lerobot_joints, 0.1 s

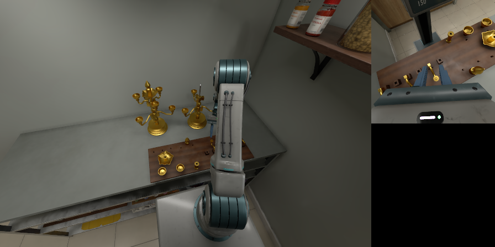R joints 18 45 -7 99 5 74 -4, 427 -152 132, -55 25 -79, 40 92 1, 30. Torso joints 604. Base. Camera 0 131 783, 65 -16 -75, -24 -97 0
{"j1.pos": 17.7, "j2.pos": 44.9, "j3.pos": -7.1, "j4.pos": 98.7, "j5.pos": 5.1, "j6.pos": 74.2, "j7.pos": -4.1, "grip.pos": 27, "t1.pos": 603.7, "forward.pos": 0.0, "left.pos": 0.0, "turn_left.pos": 0.0}

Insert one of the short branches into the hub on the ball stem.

{"j1.pos": 15.0, "j2.pos": 45.5, "j3.pos": -6.4, "j4.pos": 104.2, "j5.pos": -3.3, "j6.pos": 66.7, "j7.pos": -10.7, "grip.pos": 27, "t1.pos": 603.7, "forward.pos": 0.0, "left.pos": 0.0, "turn_left.pos": 0.0}
